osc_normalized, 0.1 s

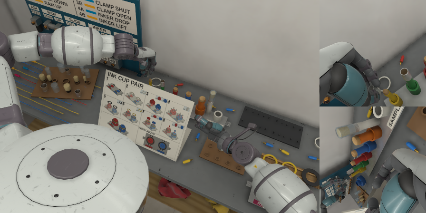R 631 4 190, -2 97 26, 45 24 -86, 11, tips 24 36 133, 26 80 136, 9 55 93. L 749 322 171, 0 0 -100, -100 0 0, 5, tips 21 -45 153, 33 -70 154, 9 -71 155. Base. Camera 40 -209 1059, 51 33 -80, 55 -84 1

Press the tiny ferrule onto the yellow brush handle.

[0.000, 0.000, 0.000, 0.000, 0.000, 0.000, 0.81, 0.000, 0.000, 0.000, 0.000, 0.000, 0.000, 0.000, 0.000, 0.000, -0.003, 0.002, 0.000, 0.000, 0.000, 0.000, 1.00, 0.000, 0.000, 0.000, 0.000, 0.000, 0.000, 0.000, 0.000, 0.000, 0.000, 0.000, 0.000]
